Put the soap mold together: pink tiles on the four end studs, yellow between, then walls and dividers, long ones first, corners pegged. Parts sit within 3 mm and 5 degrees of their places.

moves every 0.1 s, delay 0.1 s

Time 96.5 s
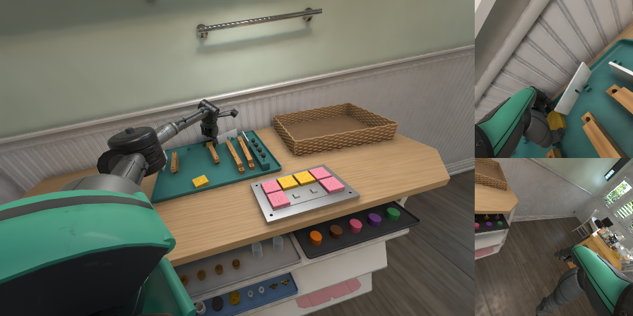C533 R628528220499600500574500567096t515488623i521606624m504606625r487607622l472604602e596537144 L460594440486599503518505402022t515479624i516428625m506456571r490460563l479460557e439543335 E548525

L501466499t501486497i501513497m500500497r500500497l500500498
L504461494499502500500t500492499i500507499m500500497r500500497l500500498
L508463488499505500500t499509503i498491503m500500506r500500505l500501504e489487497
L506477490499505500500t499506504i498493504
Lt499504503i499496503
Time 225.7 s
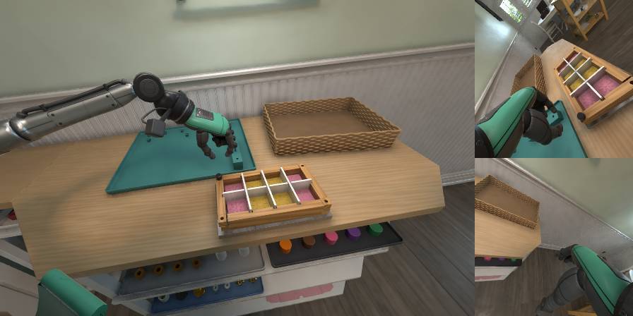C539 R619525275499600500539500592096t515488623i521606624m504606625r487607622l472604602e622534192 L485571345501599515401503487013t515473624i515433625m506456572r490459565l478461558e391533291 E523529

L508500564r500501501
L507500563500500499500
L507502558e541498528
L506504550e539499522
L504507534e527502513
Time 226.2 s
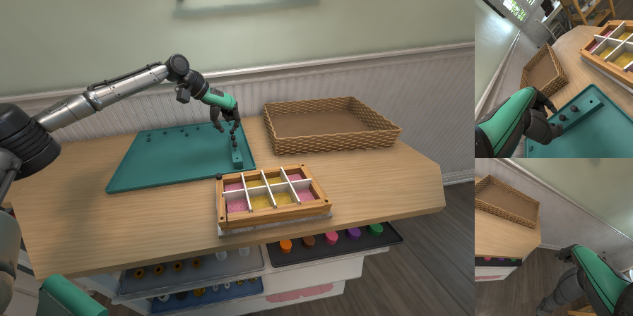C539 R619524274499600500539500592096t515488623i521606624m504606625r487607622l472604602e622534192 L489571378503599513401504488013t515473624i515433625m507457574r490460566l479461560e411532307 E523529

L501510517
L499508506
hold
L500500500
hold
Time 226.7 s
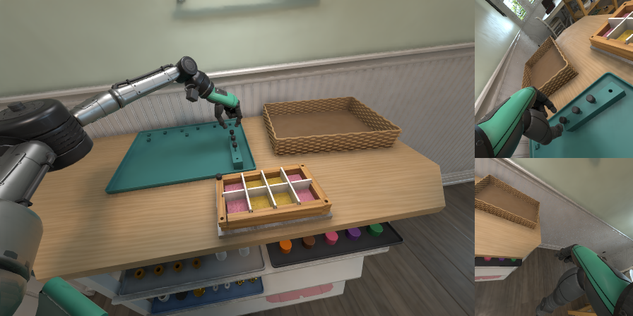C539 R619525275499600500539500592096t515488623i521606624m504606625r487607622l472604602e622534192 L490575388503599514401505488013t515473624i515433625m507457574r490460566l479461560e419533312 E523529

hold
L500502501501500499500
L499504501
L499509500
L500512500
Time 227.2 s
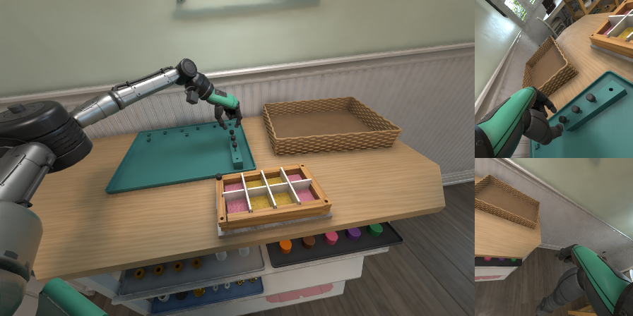C539 R619525275499600500539500592096t515488623i521606624m504606625r487607622l472604602e622534192 L490576389504599515401506488013t515473624i515433625m507457574r490460566l479461560e419534312 E523529

L500511500
L500506500
L500503500
hold
hold
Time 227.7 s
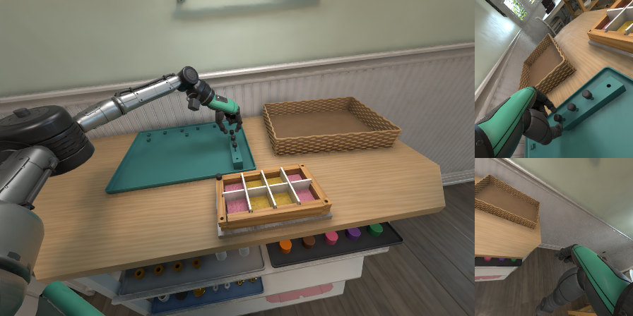C539 R619525275499600500539500592096t515488623i521606624m504606625r487607622l472604602e622534192 L490580389504599515401506488013t515473624i515433625m507457574r490460566l479461560e418536312 E523529

hold
Lt501496500i500504500
hold
Li500504500
Lt500497500i500504500
Lt500497500i500504500
Li500505500
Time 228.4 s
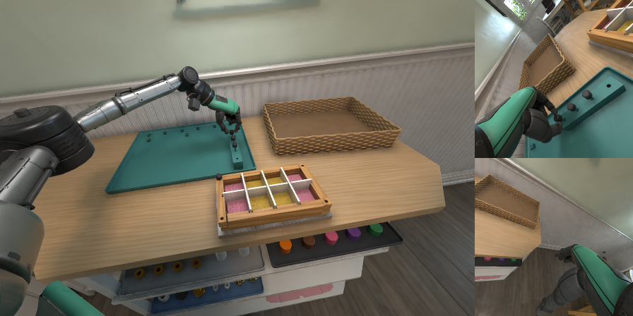C539 R619525275499600500539500592096t515488623i521606624m504606625r487607622l472604602e622534192 L490580389504599515401506488007t515469624i516438625m507456574r490460566l479461560e418536312 E523529

Lt500501500i500501500
Lt500495499i501506498m500500499r500500499l500500499
Lt501488496i502512495m500500497r500500497l500500497
Lt502483494i503515494
Lm500500497r500500497
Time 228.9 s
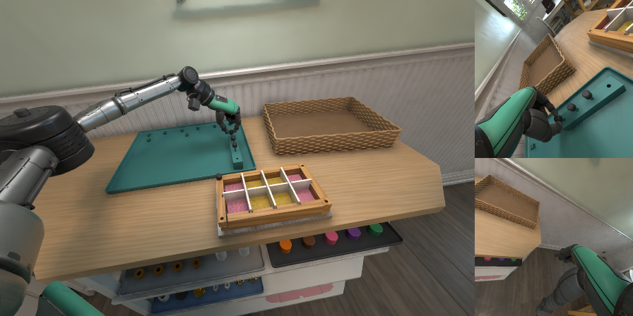C539 R619525275499600500539500592096t515488623i521606624m504606625r487607622l472604602e622534192 L490580389504599515401506488004t515468624i516441625m507456573r490460565l479461559e418535312 E523529

Li502514495m500500497r500500497l501499498
L500497499t501485495m500500497l501499498
L500492499m500500497r500500497l501499498
L500482500i503515494m500500497r500499497l500500498
L500470500
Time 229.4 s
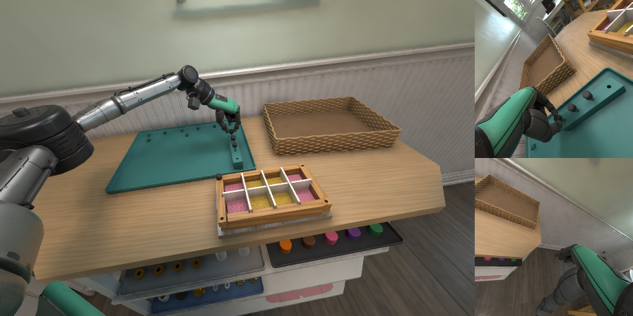C539 R619525275499600500539500592096t515488623i521606624m504606625r487607622l472604602e622534192 L490579389504599515401506488003t515467623i516441625m507456569r490460561l479460555e418535312 E523529

L501461499t502485495m500500497r500499497l500500498e504484501
L502459497e504482500
L509466490m500500497r500499498l500499498
L520478480
L530490470
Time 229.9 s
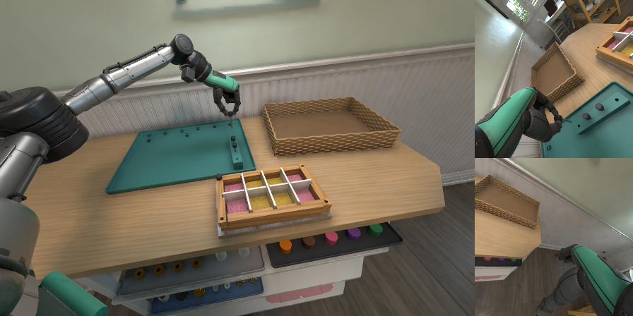C539 R619525275499600500539500592096t515488623i521606624m504606625r487607622l472604602e622534192 L492561387504599515401506488003t515467623i517441625m507456565r490459557l478459552e420528312 E523529

L539495461i502515495m500499499r500499499l500499499e495495497
L544499456e498494498
L546499454e505492501
L547499454e509491502
L546499455e513490503
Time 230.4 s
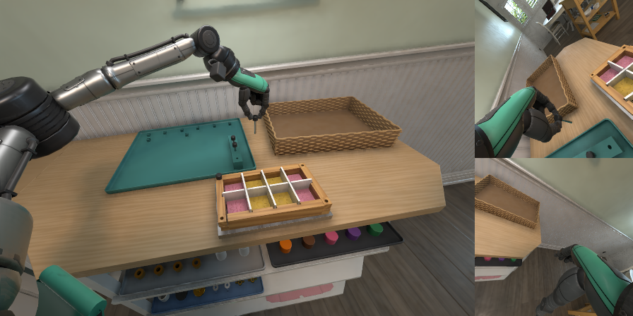C539 R619525275499600500539500592096t515488623i521606624m504606625r487607622l472604602e622534192 L513558366503599515401505488003t515467623i517441625m507455563r490458556l478458551e419524311 E523529

L545501456e516492504
L543500457t503485495r499499500e521490505
L535507464e519493504
L524518476e514500504
L513521487e508504503
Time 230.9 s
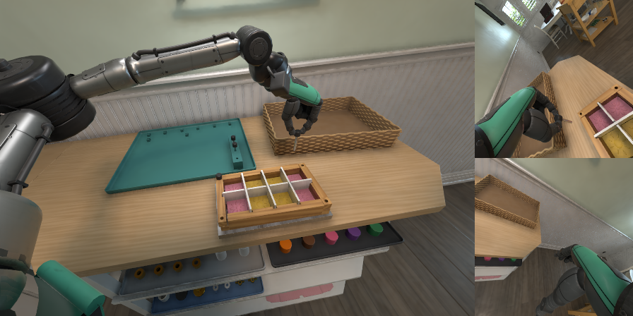C539 R619525275499600500539500592096t515488623i521606624m504606625r487607622l472604602e622534192 L536560343502599515401504487003t515467623i517441625m507455563r490457556l478458551e428519313 E523529

L504519495e502506502
L501509499
hold
hold
hold
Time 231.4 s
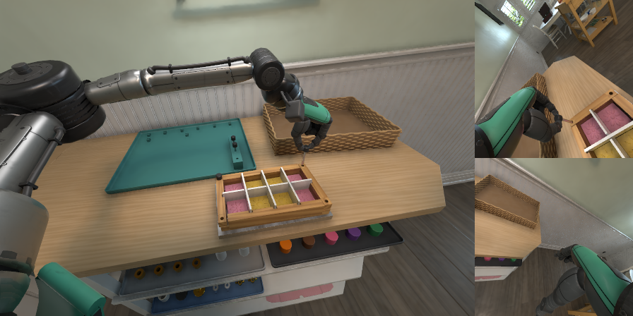C539 R619525275499600500539500592096t515488623i521606624m504606625r487607622l472604602e622534192 L539567339503599515401505487003t516467623i517441625m507455563r490457556l478458551e431521314 E523529

L500500501501500499500
L500501502501500498500t504485495
hold
L500502500500500499500
L500504500
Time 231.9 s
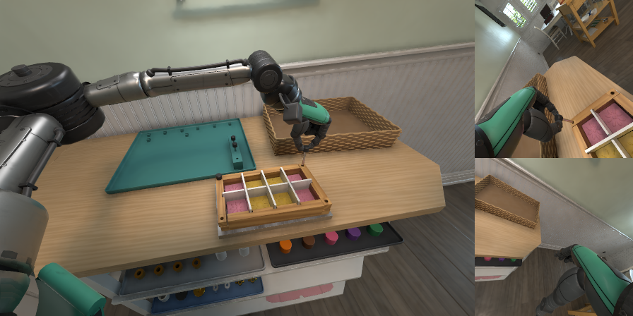C539 R619525275499600500539500592096t515488623i521606624m504606625r487607622l472604602e622534192 L540567340505599516401507488003t517467624i517441625m507455563r490457556l478458551e430522314 E523529

L499505500
L499504500t500490497i500510496
L499505500t500492498i500508497
L500505500t501490497i501510496
Lt502488497i502512496
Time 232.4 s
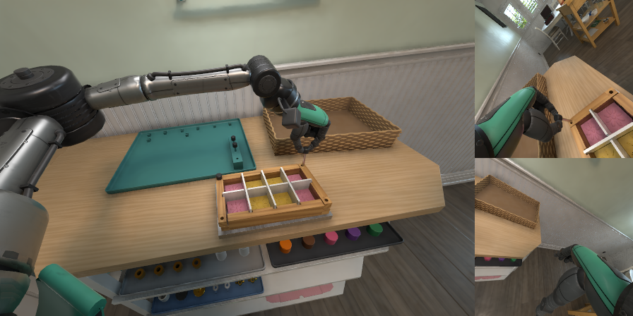C539 R619525275499600500539500592096t515488623i521606624m504606625r487607622l472604602e622534192 L540569340506599516401508488004t517467623i516441625m507455563r490457556l478458551e430523314 E523529

Lt502486496i502513495
Lt502485495i503515495
hold
L499502500
L499501501i502516494
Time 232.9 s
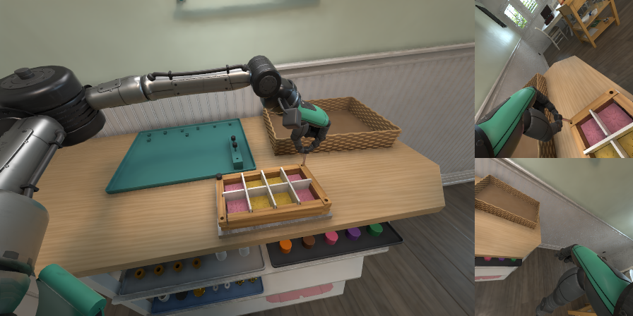C539 R619525275499600500539500592096t515488623i521606624m504606625r487607622l472604602e622534192 L540569340506599516401508488003t517466623i517441625m507455563r490457556l478458551e430523314 E523529

L499498501
L500495500
L500494500t500488496i502513495
L500495500t499494498i501508497
L500497500t499495499i500506498
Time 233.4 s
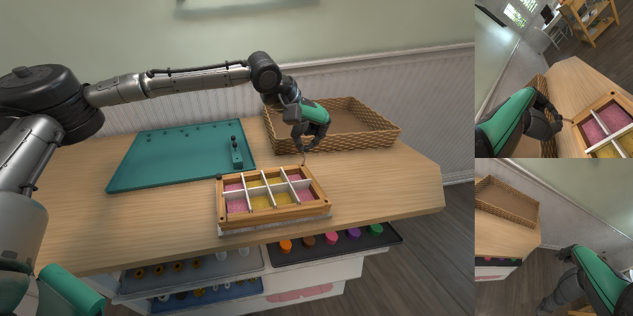C539 R619525275499600500539500592096t515488623i521606624m504606625r487607622l472604602e622534192 L539567340505599516401507488003t517466623i516441625m507455563r490457556l478458551e430522314 E523529

Li501506498
hold
Lm500500501r500500501l501501501
hold
L500499499500500502500
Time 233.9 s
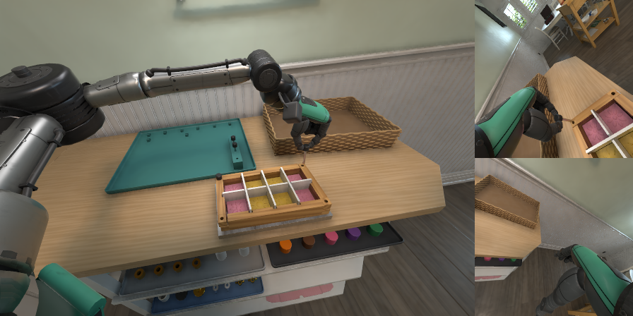C539 R619525275499600500539500592096t515488623i521606624m504606625r487607622l472604602e622534192 L540567340505599516401507488004t516468624i516441625m507455563r490457556l478458551e430522314 E523529

L500499499501500503500
L500500499501500503500
L500501499
L500502500
L500503500
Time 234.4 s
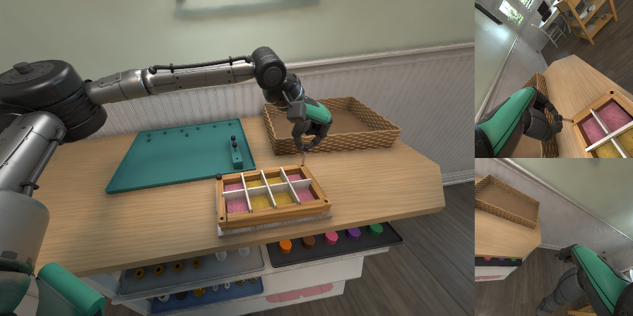C539 R619525275499600500539500592096t515488623i521606624m504606625r487607622l472604602e622534192 L539567339502599517401504488004t516468624i516441625m507455564r490457557l478459552e431521314 E523529

L500504500
L500504499
L500504499
L499504500
L499503500
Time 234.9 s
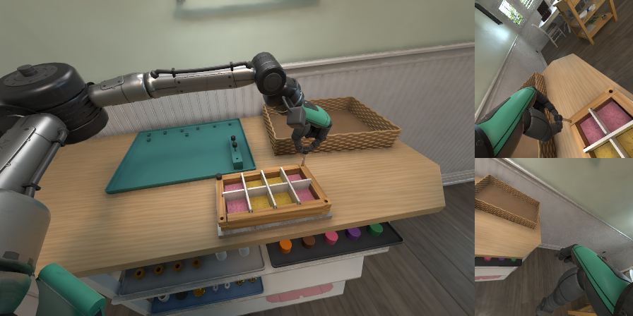C539 R619525275499600500539500592096t515488623i521606624m504606625r487607622l472604602e622534192 L539570339502599517401504488004t516468624i516441625m507455564r490457557l478459552e431522314 E523529

hold
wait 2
L500501500
L499503501
L499508501
L499512501e500500500
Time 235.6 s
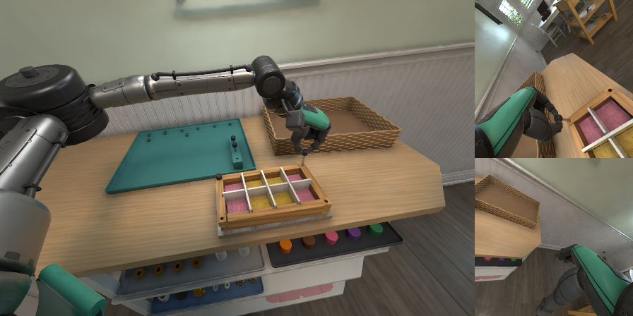C539 R619525275499600500539500592096t515488623i521606624m504606625r487607622l472604602e622534192 L539571340502599517401504488004t516468624i516441625m507455564r490457557l478459552e431523314 E523529

L500513500e500500500
L500512499
L500513499
L500513500
L500510500
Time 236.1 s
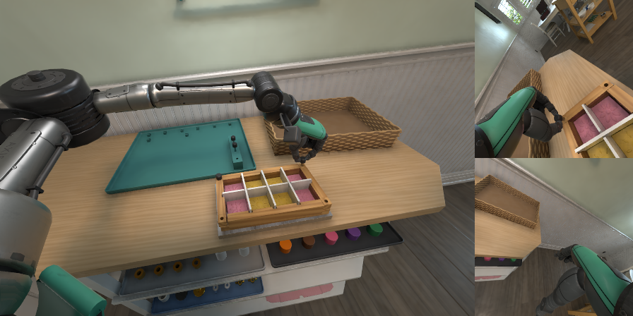C539 R619525275499600500539500592096t515488623i521606624m504606625r487607622l472604602e622534192 L539578340502599517401504488004t516468624i516441625m507455564r490457557l478459552e431524315 E523529

L500505500
L500502500
hold
hold
Lt500495499i500504499
Lt500498500i500501500
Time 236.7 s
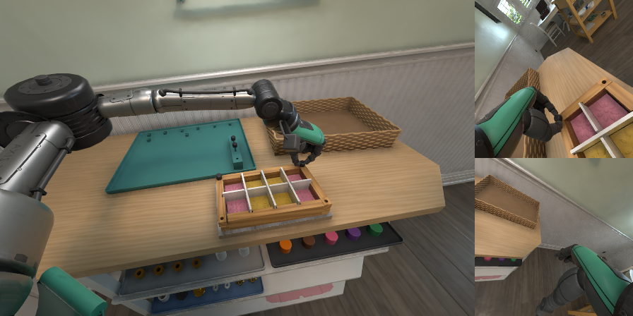C539 R619525275499600500539500592096t515488623i521606624m504606625r487607622l472604602e622534192 L539580340502599517401504488004t516467624i516441625m507455564r490457557l478459552e431525315 E523529

Lt500501500i500499500
Lt500502500i500499500
Lt500503500i500499500
Lt500504500i500498500
Lt500504500i500497499
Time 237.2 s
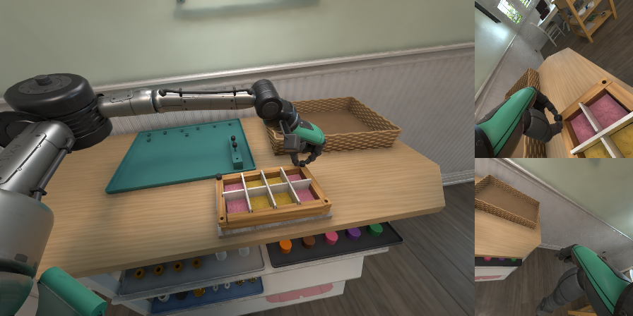C539 R619525275499600500539500592096t515488623i521606624m504606625r487607622l472604602e622534192 L539580340502599517401504488006t516468624i516439625m507455564r490457557l478459552e431525315 E523529

Lt500505500
Li500499500
hold
L500499500t501503501
L499494500
L499487500
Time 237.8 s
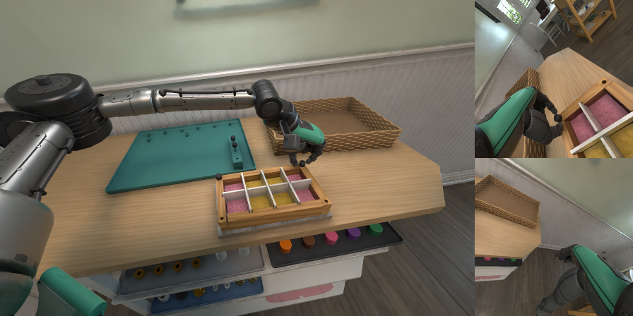C539 R619525275499600500539500592096t515488623i521606624m504606625r487607622l472604602e622534192 L539580340502599516401504487012t516473624i516436625m507455564r490457557l478459552e431525315 E523529

L494478504t500499500i500499500m500500502r500500502l500501502
L486474511t499498500i499498500m500501507r500502506l500501503
L471482522m500500505
L458493532499500500500m500500503r500501503l501502503e473504492
L450500539m499501504r500500502l501502503
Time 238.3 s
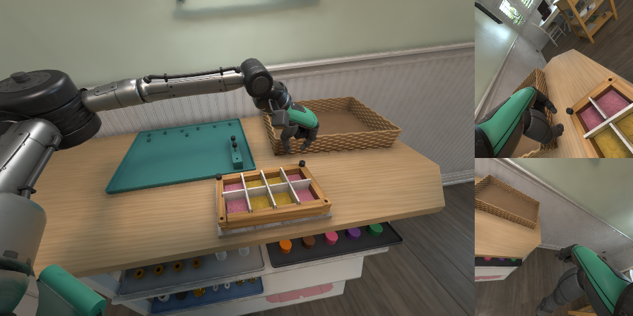C539 R619525275499600500539500592096t515488623i521606624m504606625r487607622l472604602e622534192 L533571345502599517401504488013t516473625i515434625m507456569r490459562l478460554e426524313 E523529

L447500541499500499500r500500502l501501503
L447501541
L447500541m500500502r500500502l500500502e484507493
L451501538m500499502e488505494
L457503533499499500500r500501501l500500501e493505497
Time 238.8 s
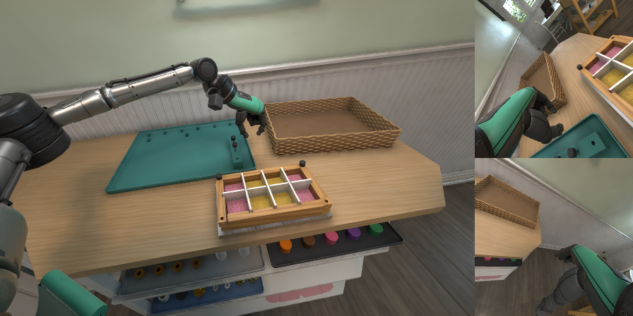C539 R619525275499600500539500592096t515488623i521606624m504606625r487607622l472604602e622534192 L502571369503599515401505488012t516473625i515434625m506457573r490459565l479462558e411530308 E523529

L471509522r500501501l500499501e497506499
L485510512e499503499
L495507504
hold
hold
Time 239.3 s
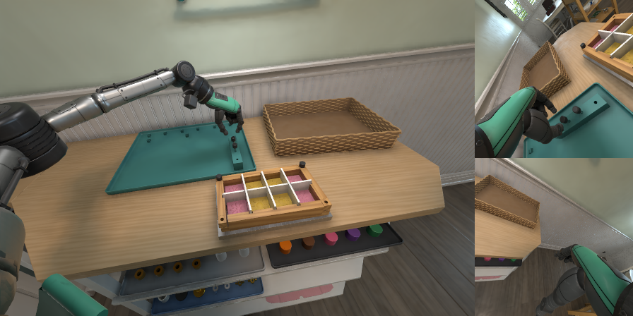C539 R619525275499600500539500592096t515488623i521606624m504606625r487607622l472604602e622534192 L491575378504599514401505487013t516473625i515434625m506456574r490460566l478461560e411532307 E523529

hold
L500502502500501500500
L501504502501501500500
L501509501
L500513500
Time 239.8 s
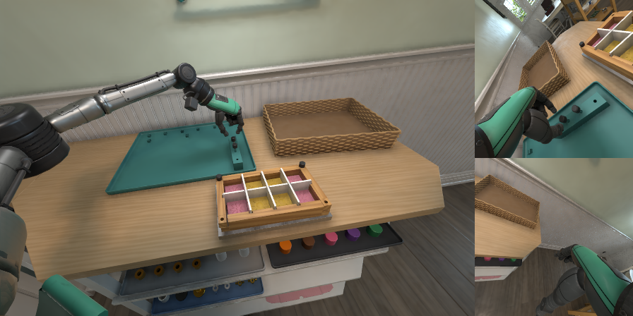C539 R619525275499600500539500592096t515488623i521606624m504606625r487607622l472604602e622534192 L492577379503599515401505488013t516473625i515434625m506456574r490460566l478461560e411533308 E523529

L500511500
L500507500
hold
hold
hold
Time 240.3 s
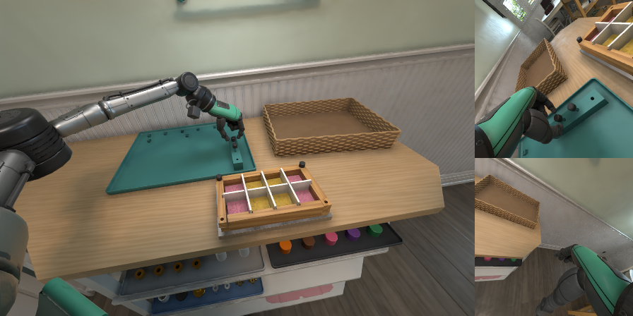C539 R619525275499600500539500592096t515488623i521606624m504606625r487607622l472604602e622534192 L492581379503599515401505488013t516473625i515434625m506456574r490460566l478461560e411534308 E523529

Lt499495500i500504500
hold
Lt500495500i501504500
Lt500495500i500505500
Lt500495500i500504500
Lt500497500i500503500
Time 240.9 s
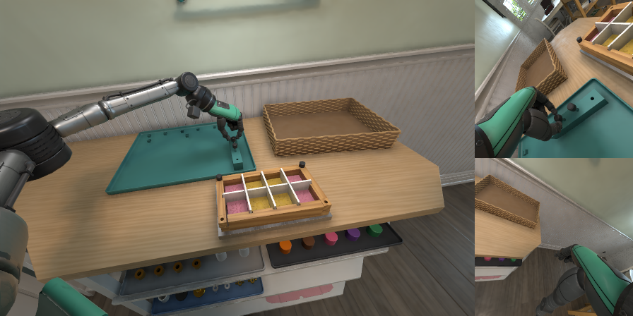C539 R619525275499600500539500592096t515488623i521606624m504606625r487607622l472604602e622534192 L492581379503599515401505488005t515467625i516438625m506456574r490460566l478461560e411534308 E523529

Lt501494498i501506498m500500499r500500499l501500499
Lt501488496i502512496m500500497r500500497l501500497
Lt502483493i503517493
Lm500500497r500500497
Lt502483494i503517494m500500497r500500497l501500498
